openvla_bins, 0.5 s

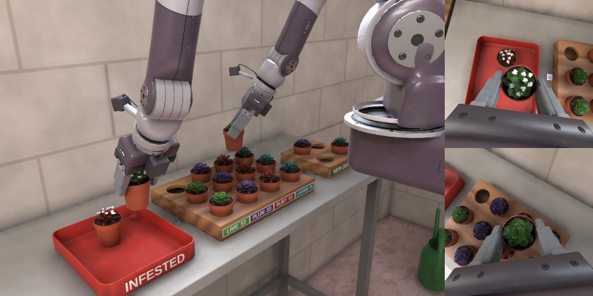R 31 -50 1023, -55 78 31, 6 -34 94, 57. L -163 64 715, -36 62 69, 76 -23 60, 57. Camera 1297, -2 -95 -32

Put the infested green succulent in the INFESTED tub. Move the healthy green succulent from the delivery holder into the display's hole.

77 141 93 128 100 118 148 127 129 125 128 126 127 147
